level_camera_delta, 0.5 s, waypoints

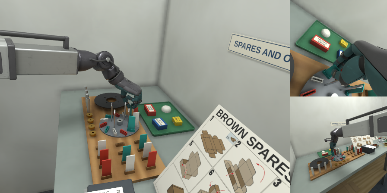R -22 400 733, 5 100 3, 99 -5 14, 6, tips 16 36 122, 23 57 122, 7 57 124, -8 29 65, -17 31 57. Base. Camera 1335, 4 43 90, 100 -9 0

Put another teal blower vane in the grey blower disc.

R499475497500507500499t499500500i500498500m500500500r500500499l501500500 B500500500
